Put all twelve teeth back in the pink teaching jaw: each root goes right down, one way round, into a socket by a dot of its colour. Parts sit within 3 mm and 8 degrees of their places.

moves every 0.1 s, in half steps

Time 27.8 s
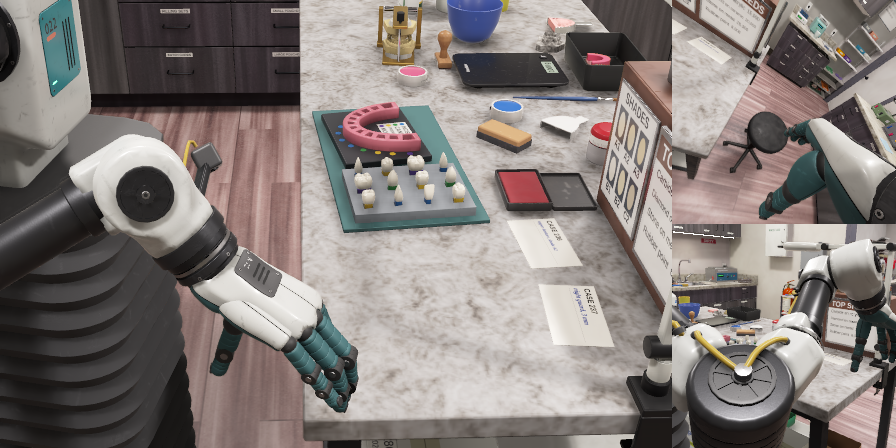C533 R488634396500600500598500482096t515488623i521606624m504606625r487607622l472604602e391618390

R502496502
Rm500498500
Ri498500500m500481499r500489501l500498501
R500498504i496500500m500456485r500458494l502476507
Ri495500500m502444462r502436467l506446496
Rm502457456r503448447l507438468
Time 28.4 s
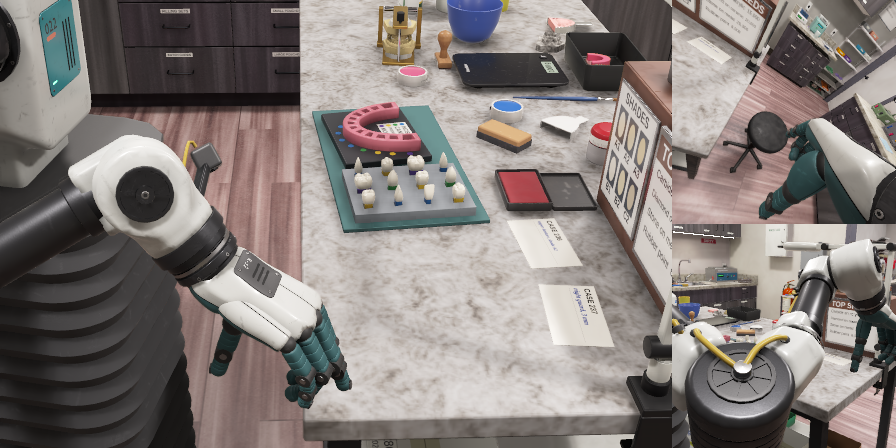C533 R488634396500600500598500482081t515488623i518606624m504563611r488565615l474579609e391617390

Ri498500500m502481468r502476454l504461454
Rm501495486r501496475l502487462
Rm500499493r500500493l500501483
Rt500501500i499499500m500500495r500500496l501500495
R502492502t500511501i499489501l501500498
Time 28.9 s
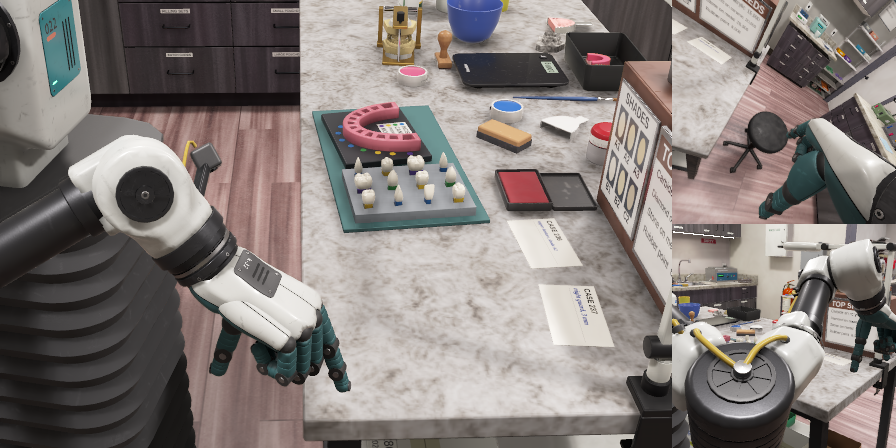C533 R488634396500600500598500482070t515489623i515604624m506544575r490540567l479539561e391617390

R502488502t500512501r500500499
R502488502t500515501i500485501l500500499
R502492504t500513500i500487500
Rt500513500i500487500
Rt500513500i500488500
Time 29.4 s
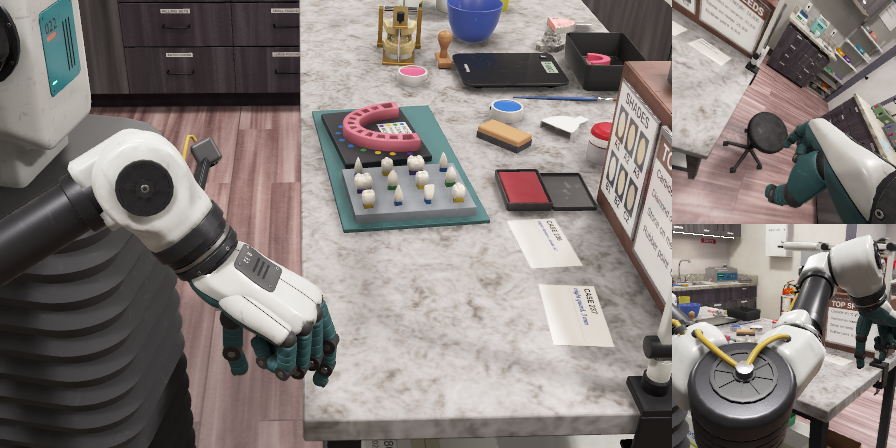C533 R488633396500600500598500482038t515510624i515582625m506544574r490540566l479539560e391617390

Rt500512500i500488500
Rt500510500i500488500
Rt500509500i500495500
R502494504t500503500i500495500
R502494506t500502500
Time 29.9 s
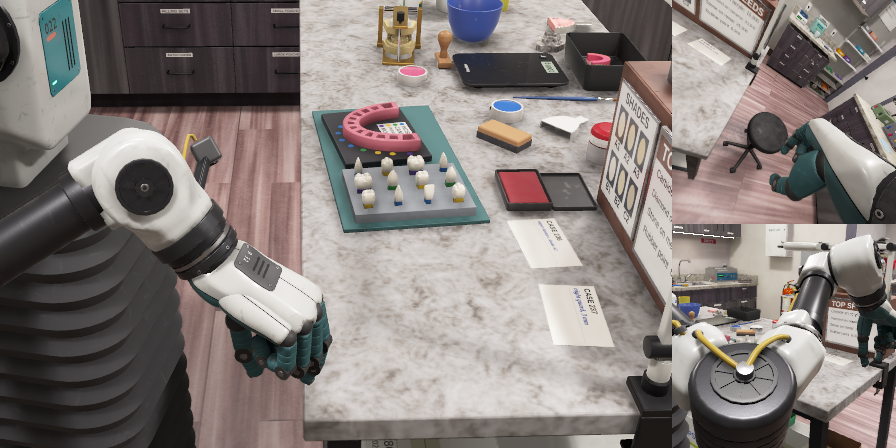C533 R488632396500600500598500482019t515523624i515570625m506544574r490540566l479539560e392618390

R502494506i500498500
R502496504t500506499i500494499m500500499r500500499l500500499
Rt500502500i500498500m501500500r500501500l501500500
Rt500507499i501493499m500500499r500500499l500500499
Rt500499500i500502500m500500501r500500501l501500500
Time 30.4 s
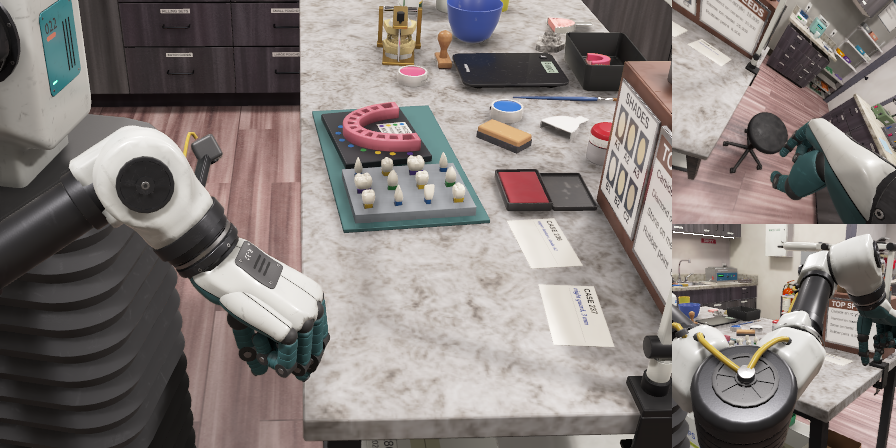C533 R488632397500600500598500482014t515526624i515566625m507543574r490540566l479539559e392619390

R502498502
Re498498504
R502498504e496496508
Re492490510
Re490490512
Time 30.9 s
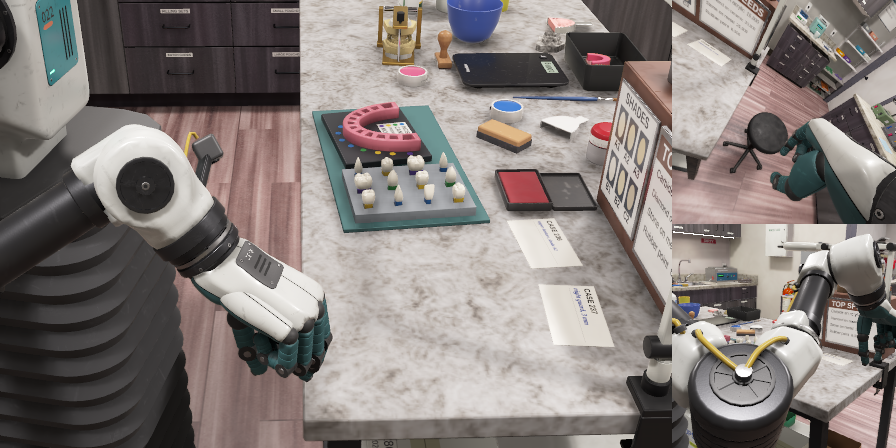C533 R489632397500600500598500482016t515525624i515568625m506543575r490540566l479539559e392618392

Re492490514
R500500502e490488516
Re490486516
Re490486518
Re494490510
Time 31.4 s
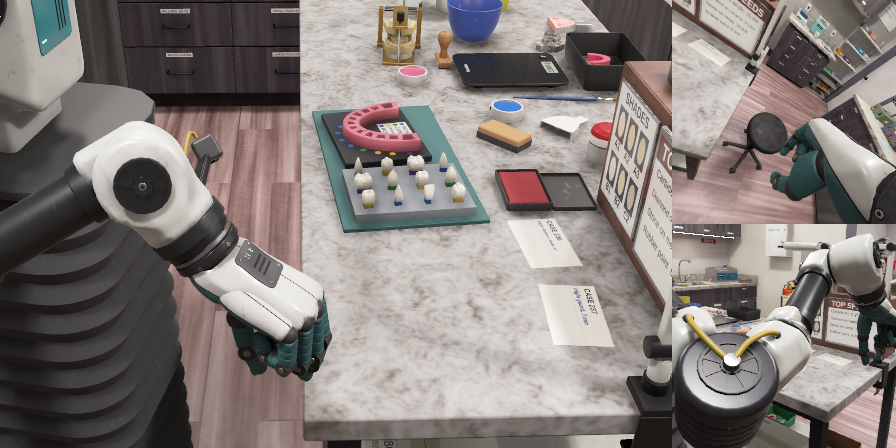C533 R488632397500600500598500482016t515525624i515568625m506543575r490540566l479539559e391616396

Re494490514
R502492502e492482518
Re492484518
R500498504e494488512
Re494492506
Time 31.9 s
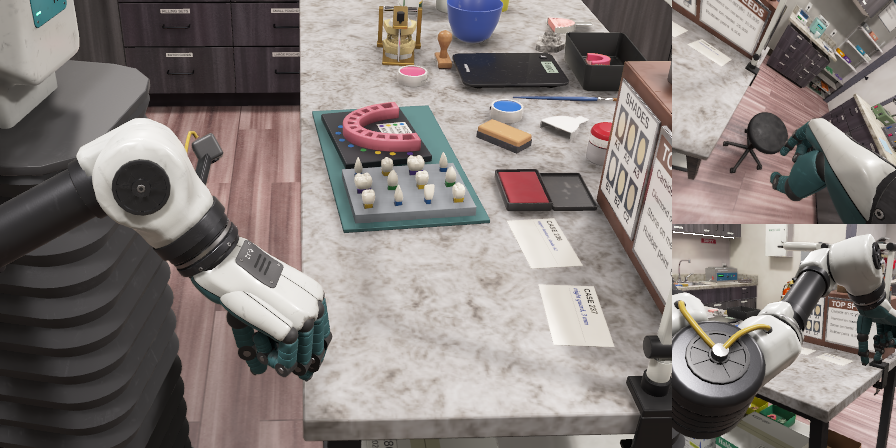C533 R489632397500600500598500482016t515525624i515568625m506543575r490540566l479539559e390614400

hold
hold
hold
hold
hold
hold
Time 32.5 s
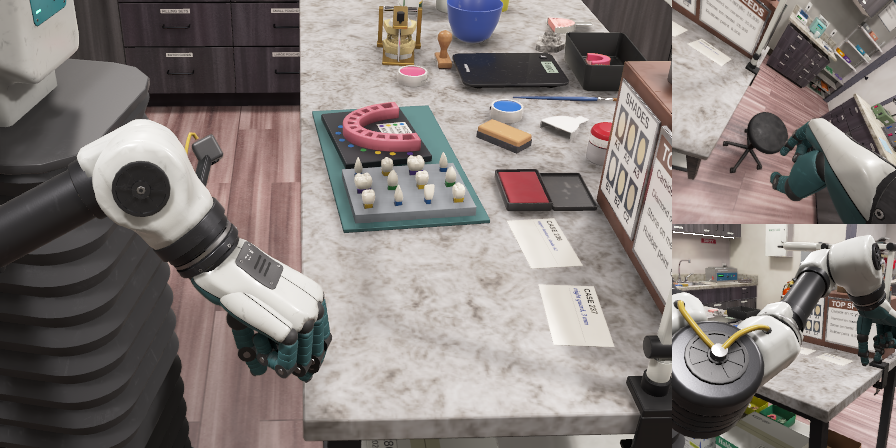C533 R489632397500600500598500482016t515525624i515568625m506543575r490540566l479539559e390614401

B500500502
B499502508
B497504517
B495505526
B494507536
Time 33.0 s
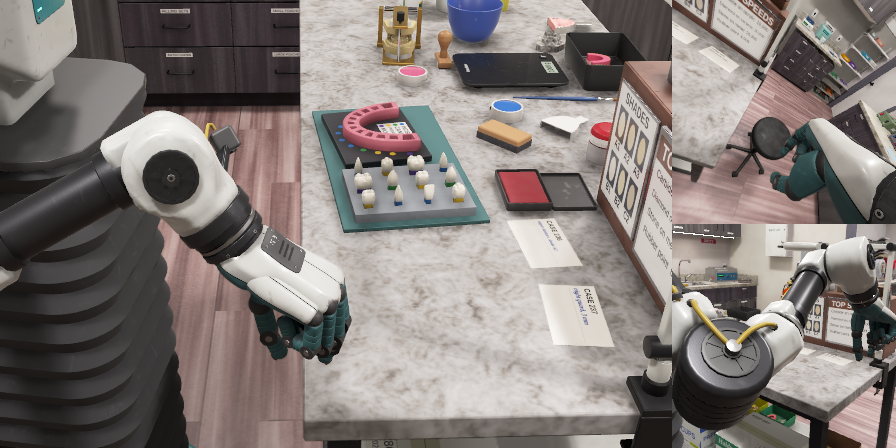C533 R494632404500600500599500487016t515525624i515568625m506543575r490540566l479539559e394614402

B492509545
B491511553
B490512560
B489513566
B487514571
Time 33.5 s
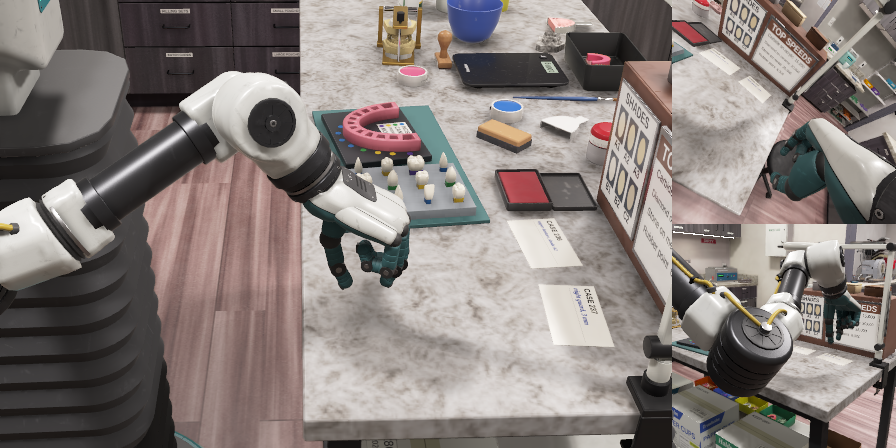C533 R511632435500600500600500509016t515525624i515568625m506543575r490540566l479539559e413614411

B486515576
B486515579
B486516582
B486516582
B485516582
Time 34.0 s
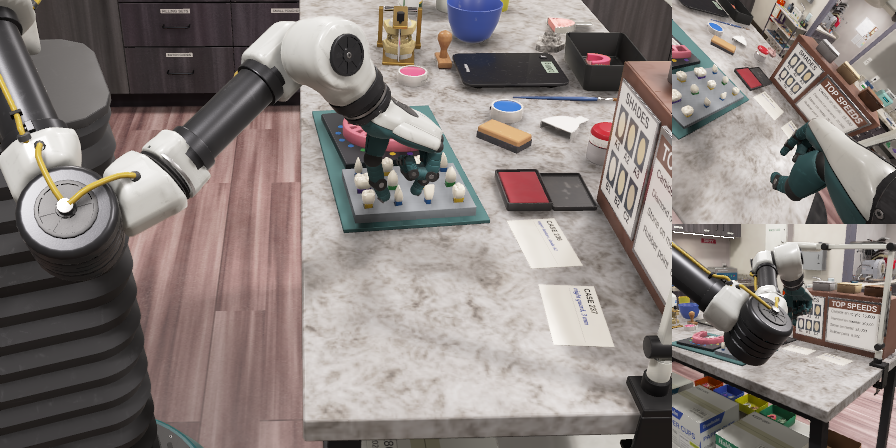C533 R522632482500600500592500538016t515525624i515568625m506543575r490540566l479539559e435614429

B485516581
B486515578
B487514573
B488514570
B489513564
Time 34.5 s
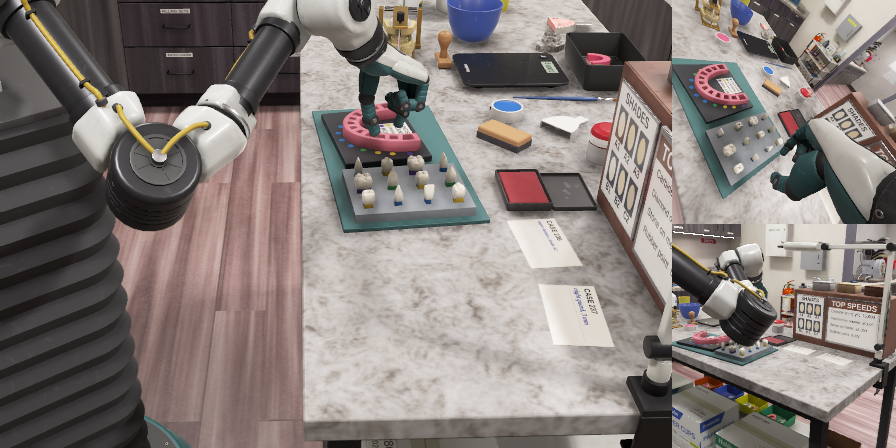C533 R519632527500600500578500562016t515525624i515568625m506543575r490540566l479539559e450614452

B490511557
B492510549
B493508541
B494507533
B496505524
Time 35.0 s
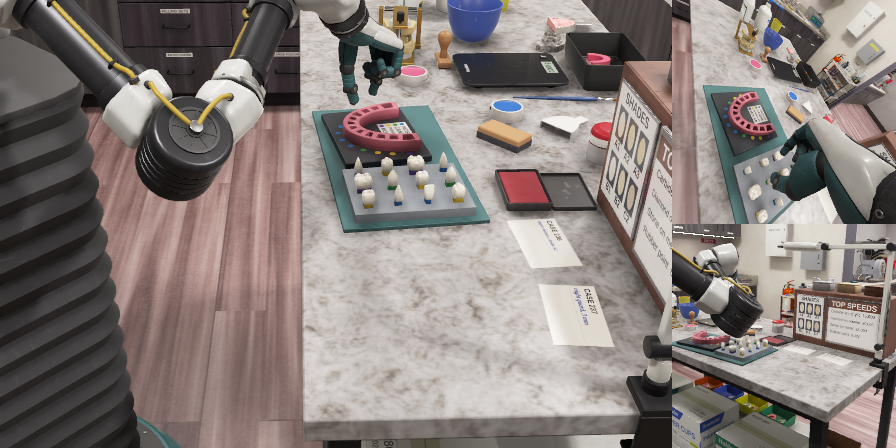C533 R511632551500600500567500574016t515525624i515568625m506543575r490540566l479539559e456614468

B498503514
hold
hold
hold
hold
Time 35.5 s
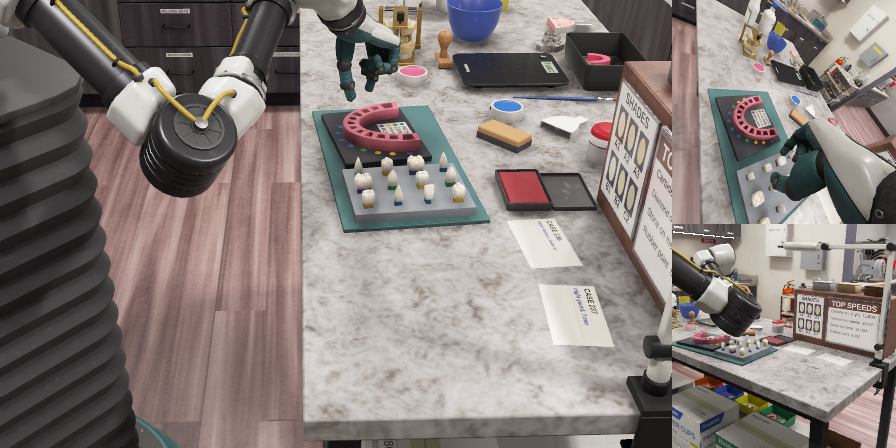C533 R511632553500600500566500575016t515525624i515568625m506543575r490540566l479539559e457614471

hold
R500496500498498498500
R506496496496496494500
R520498486490490488500
R532498476486482482500
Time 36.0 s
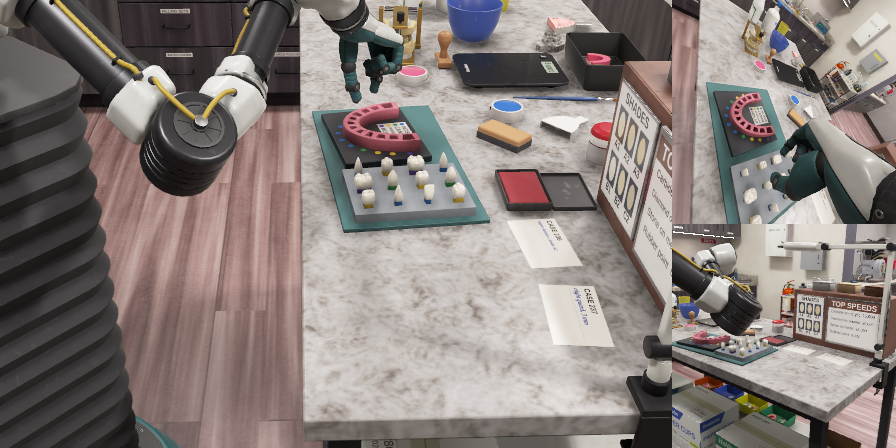C533 R514632551506600495562500578016t515525624i515568625m506543575r490540566l479539559e457613470

R542498470482478474500
R544498468482476472500
R544502468482476472500
R540508468484478472500
R532528474488482476500
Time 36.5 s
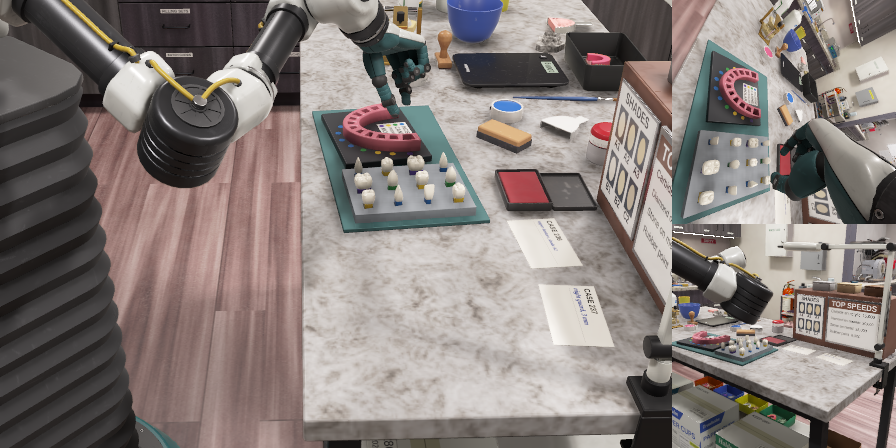C533 R526634542531594484545500590016t515525624i515568625m506543575r490540566l479539559e459605463

R524544480492486482500
R514550490496492488500
R506544496498496494500
R500530502
R500514502
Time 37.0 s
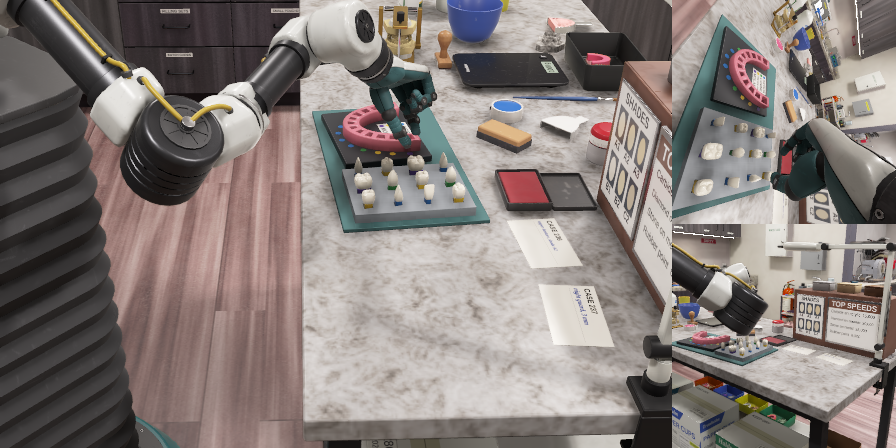C533 R529644540539591483539500592016t515525624i515568625m506543575r490540566l479539559e454611463

hold
hold
hold
R498498502
hold
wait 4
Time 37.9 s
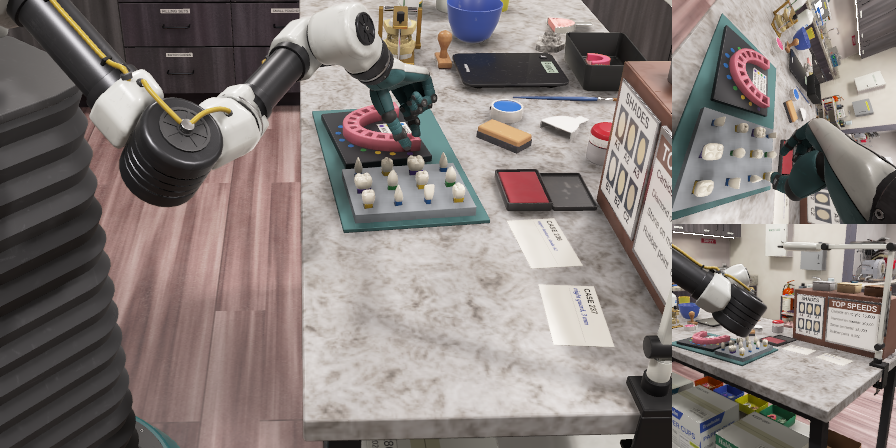C533 R529645540539591483540500592016t515525624i515568625m506543575r490540566l479539559e454612463

R496496502500506500500i500501500
R496496504502516502500t500504500i500497500m500500499r500500499
R494496508506536504500t500499500i500501500m500500499
R492496512508558506500t500505499i500496499
R488498514510574506500t500499500i500501500m500500501
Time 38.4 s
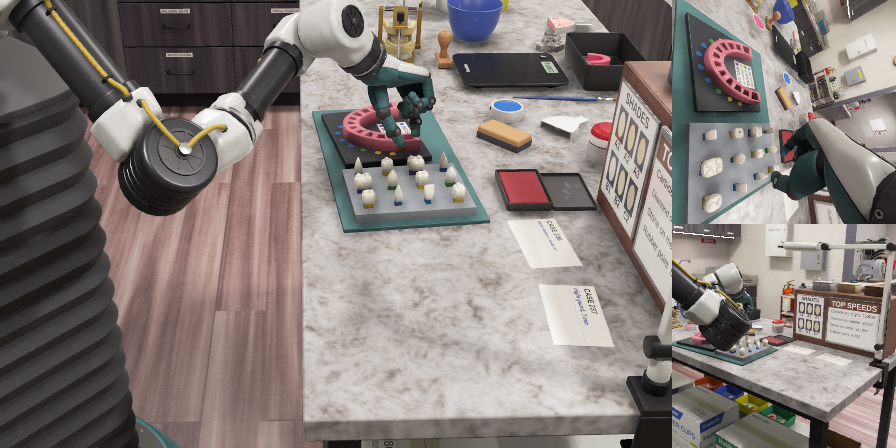C533 R528645540529593477566498575013t515527624i516566625m506543574r490540566l479539559e450621472

R488498514512582506500
R488500512512582504500
R490504510512578502500
R490522508510564500500
R492540506506550498500
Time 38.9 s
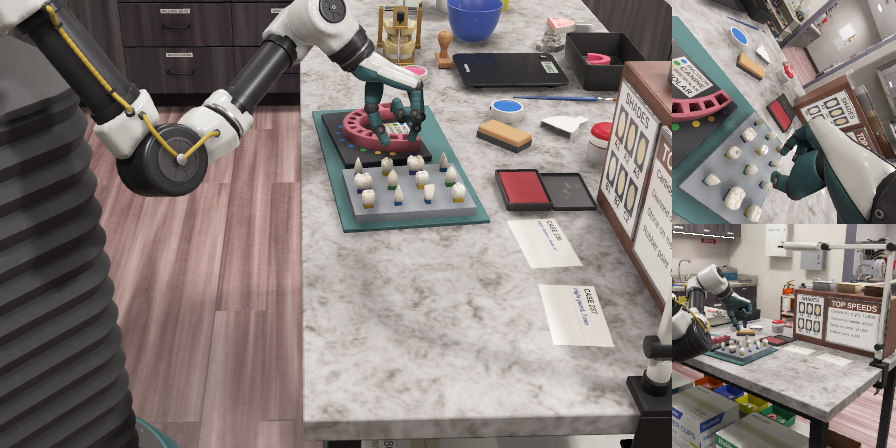C533 R525648543510596475598495520015t515526624i516568625m506543575r490540566l479539559e443635500

R494548504502530498500
R496540502502516498500
R496528500
R496514500
hold
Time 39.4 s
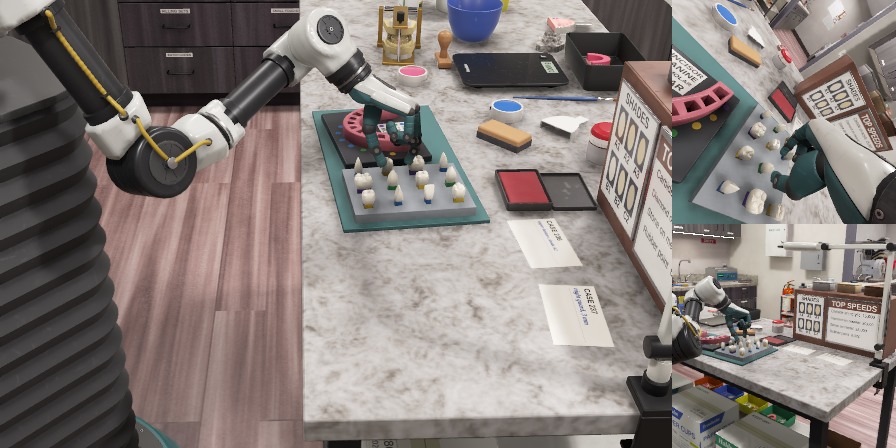C533 R524657543508596475599494509015t515526624i516568625m506543575r490540566l479539559e438637505

hold
R498496500
hold
hold
hold
hold
R498496498
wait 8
R496504500
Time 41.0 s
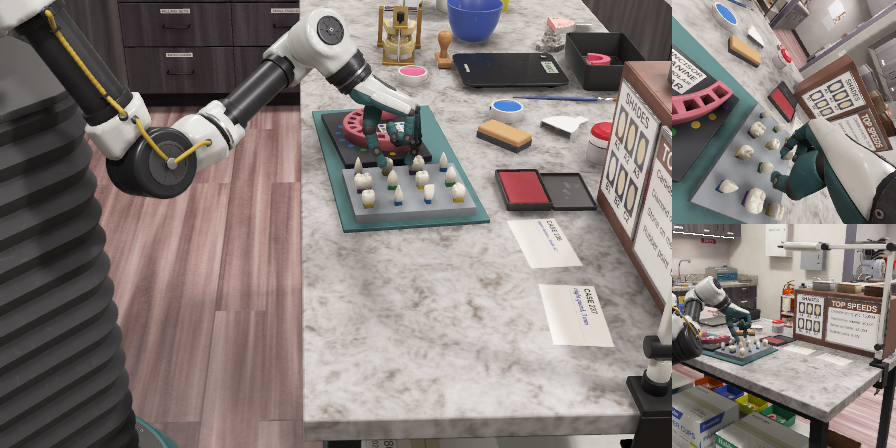C533 R525657543508596475599494509015t515526624i516568625m506543575r490540566l479539559e438637504

R496514500
R494524500
R496524502500500502500t500504500i500497500
R496522500
R498514502500500500500i500496500
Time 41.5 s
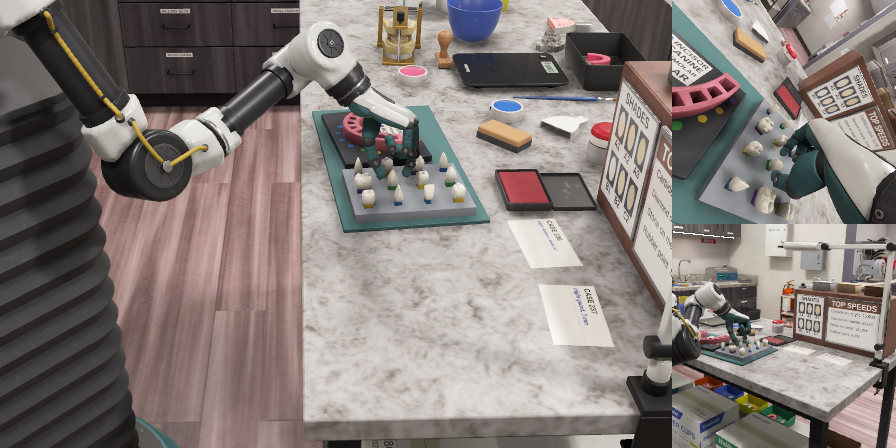C533 R524663543507597475599495509011t515529624i516566625m506543575r490540566l479539559e436638504

R498506500t500503500i500496500
R498500500t500503500
R498498500i500496500
Rt500503500i500496500
Rt500503500i500496500
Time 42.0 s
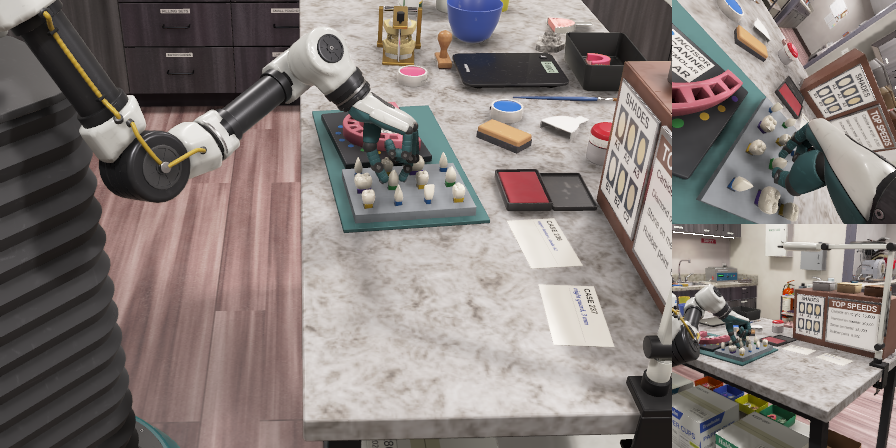C533 R524664543508596475599495509005t515532624i516561625m506543575r490540566l479539559e436639504

Rt500499500i500499500
Rt500505498i500495498m500500498l500500499
Rt501510497i502490496m500500497r500500497l500500498
Rt501514496i502488496l500500497
Rm500500497r500500497
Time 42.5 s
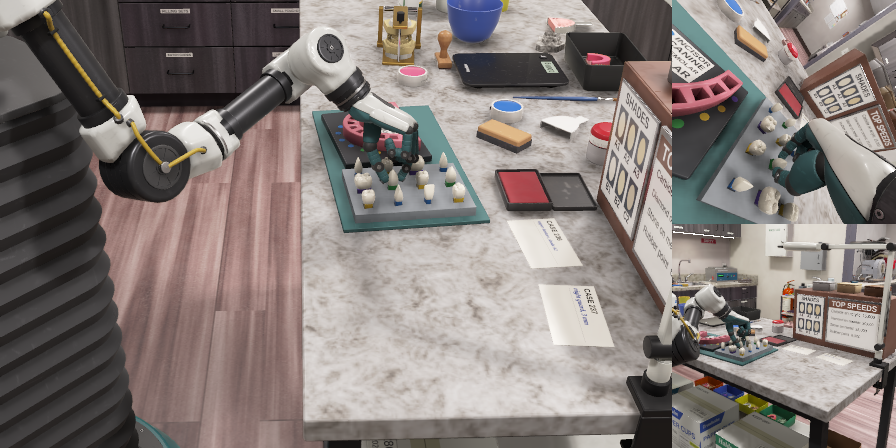C533 R524664543508596475599495509003t515533624i516559625m506544572r490540564l479539557e436639504

R498492500m500500497r500500497l501501497
R498480502i502488496m500500497r500500497
R498464502m500500497r500500497l501501498
R498446500m500500497r500500497l500500498
R496432500
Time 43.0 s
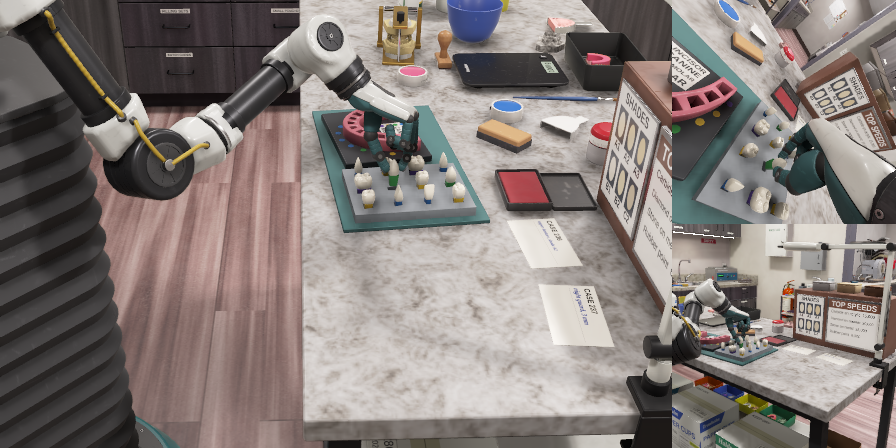C533 R524658543508596475599494509003t515534624i516559625m507544568r490540560l479540554e438638504

R496430506500494500500m500500497r500501498l500500498
R494444514500484500500
R488464530500464500500t502512496m500500497r500501498l500501499
R484484548500442500500
R480494562500426500500
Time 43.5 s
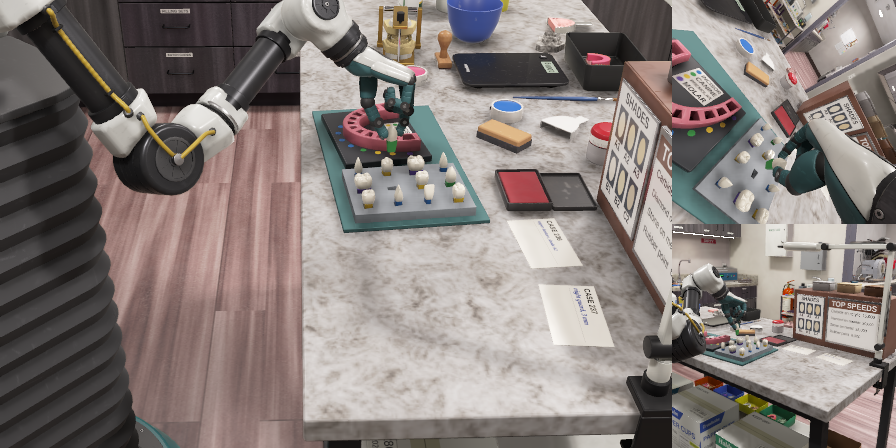C533 R523647549514596477594494533003t515534624i516559625m507544564r490541557l479541552e440636503

R478498566500418500500m500501499r499502499l500501499
R478496568500414498500
R478496570502414500500
R480498570502414500500
R482498568502416500500
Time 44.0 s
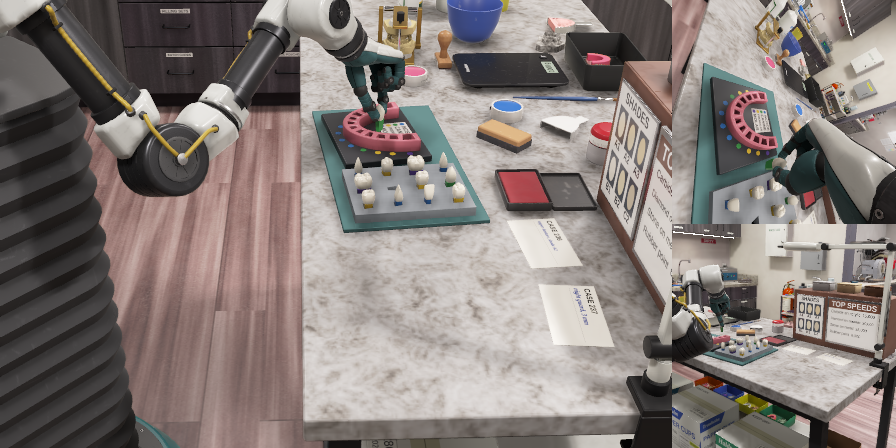C533 R518647567526596492547495588003t515534624i516559625m507545563r490542556l478542551e444634500

R482498568502416500500
R480496570502414500500
R480496570502414502500
R482498568502414502500
R484498568502416502500
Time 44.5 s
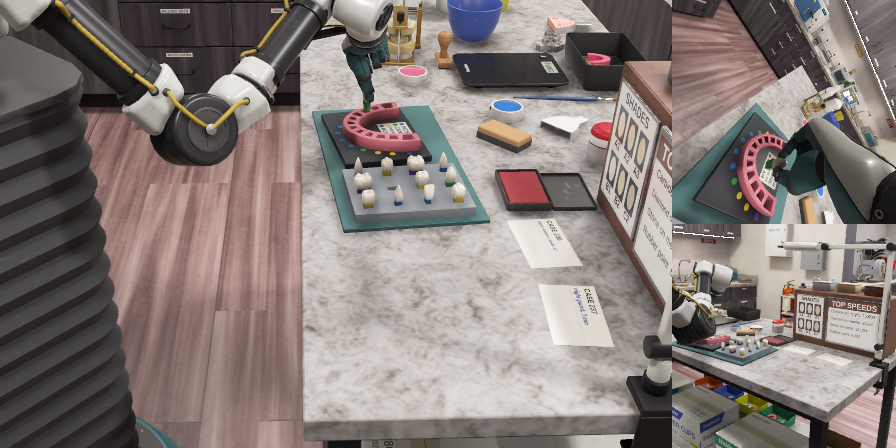C533 R514647585523596513473494596003t515534624i516559625m507545563r490542556l478542551e453627511

R484496564502420500500
R484494558502428500500
R486494546500442500500
R490496530500462500500
R492496516500478498500
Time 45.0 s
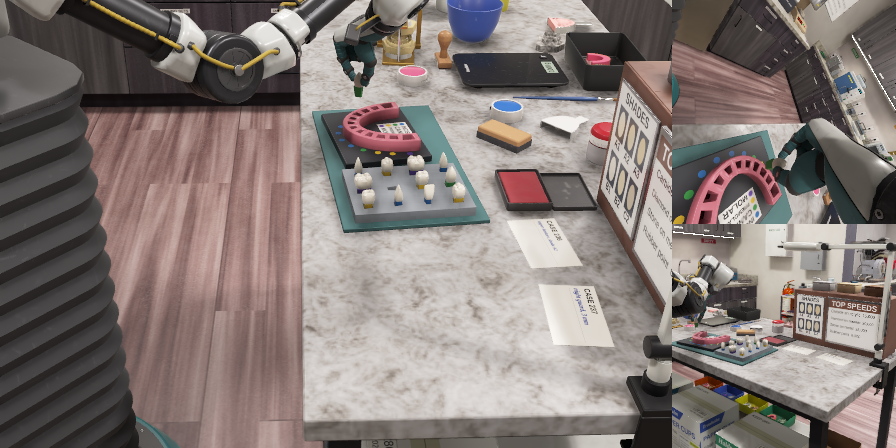C533 R511647599512596524425493566003t515534624i516559625m507545563r490542556l478542551e460613533

R496500504
R496502500500498500500
R498504500
hold
hold
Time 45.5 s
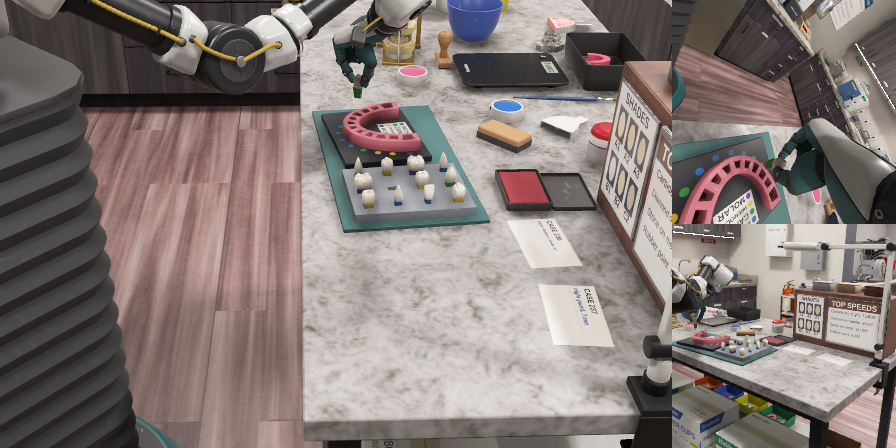C533 R511648600511596524423493563003t515534624i516559625m507545563r490542556l478542551e460612535

hold
hold
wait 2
R498504498498502502500
R498514500t503513496i501489496r500501500
R498524502498502502500
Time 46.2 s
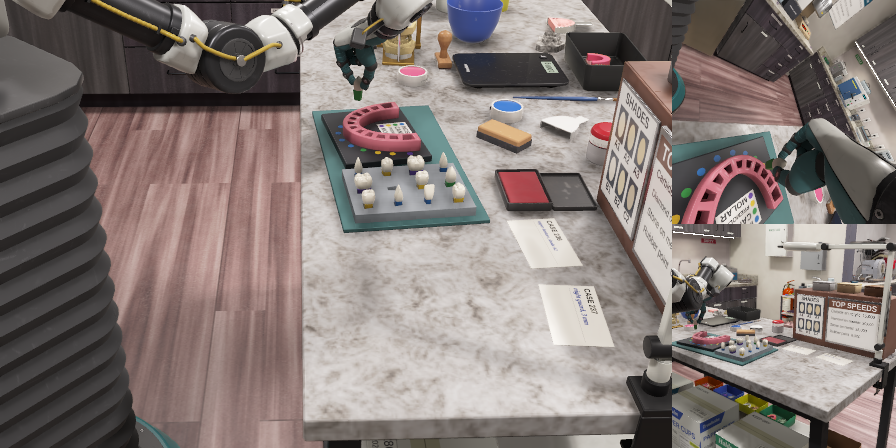C533 R511650600511597523424493564003t515534624i516559625m507545563r490543556l478542551e460612535

R496528500498502502500
R496524500
R496518498
R498512498
R498508500
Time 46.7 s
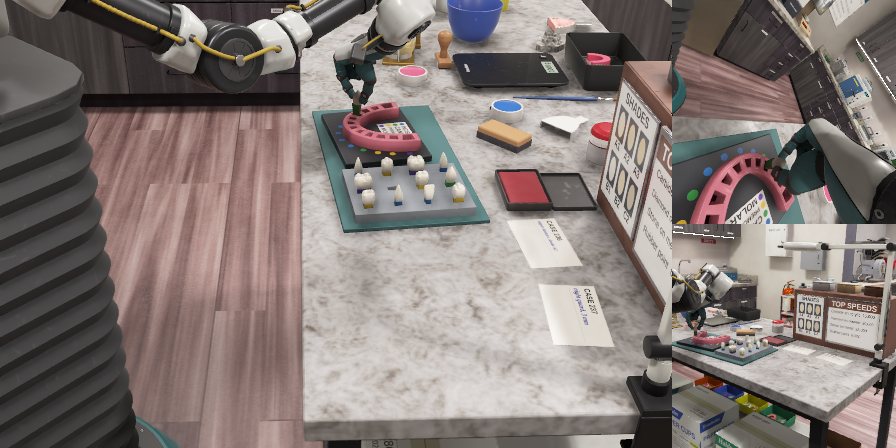C533 R511656600510597522424493565003t516534624i516559625m507545563r490543556l478542551e459612536

hold
hold
hold
R496500498500504500500t501520493i503482493
R496506498500508500500t502525489i504476489
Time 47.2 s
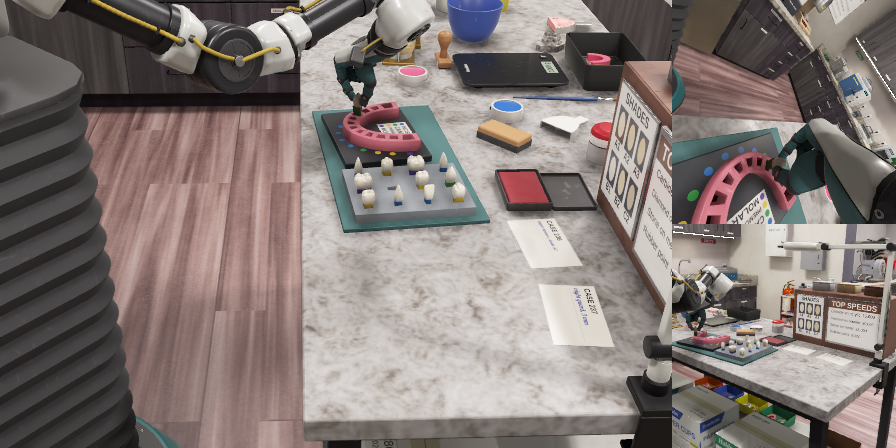C533 R511657600510597522425493566003t516534624i516559625m507545563r490543556l478542551e459612536

R496514498t503525489i505476489
R496520500t503526489i504475488
R496524500t504525490i503474488
R496524500
R496518498
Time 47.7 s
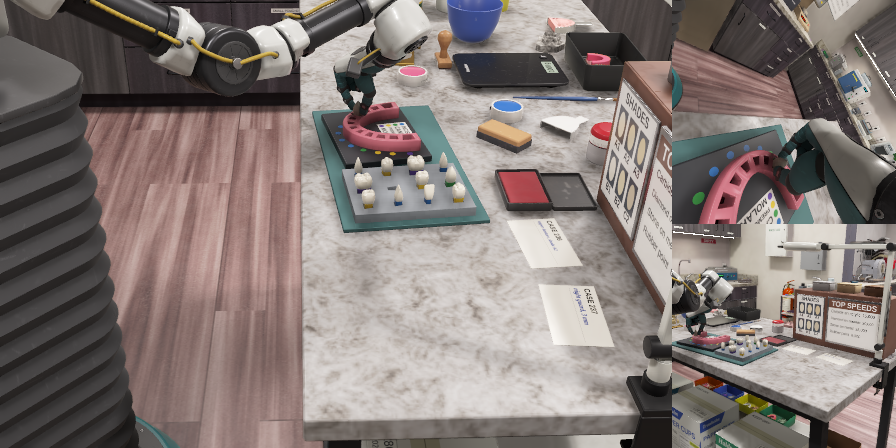C533 R511662600511597522427493568002t515535623i516559625m507545563r490543556l478542551e459613536

R496516498
hold
hold
R496508500498496502500t504520492i503480492
R496500498498492502500t501507498i501493498
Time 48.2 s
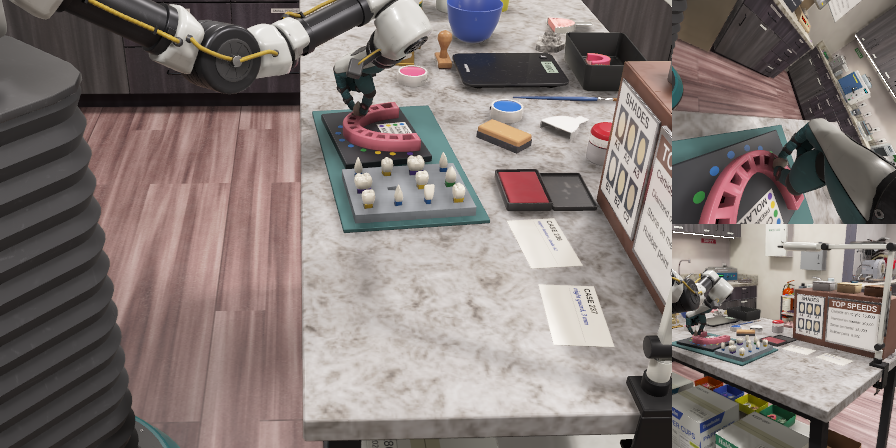C533 R511661600510597523426492566002t514535623i516559625m507545563r490543556l478542551e459612536

R498498500t500499500i500501500
R496494500t500497500i500503500
R496488500t500495500i500504500
R496476498t500491500i500507500m500498503r500498503l500498504
R496458498m500497505r500499503l500499503
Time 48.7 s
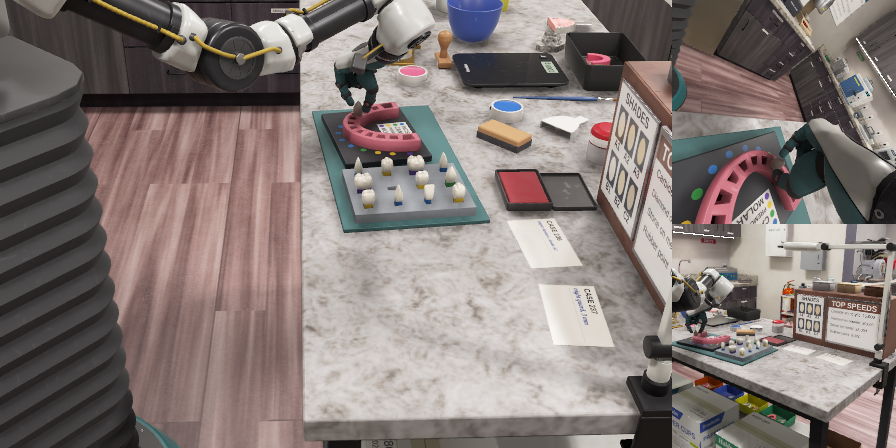C533 R511659600509597522424492565012t514528624i515566625m507544565r490542558l478541553e459612537

R498450494500502500500t501493501i500506500m500500506r500498507l501498506
R508462476498512500500m500500506r500500504l501499504
R520478454496524502500m499501506r500500504l500500503
R534492428494538506500r500500502l500500502
R546494410492548508500r500500502
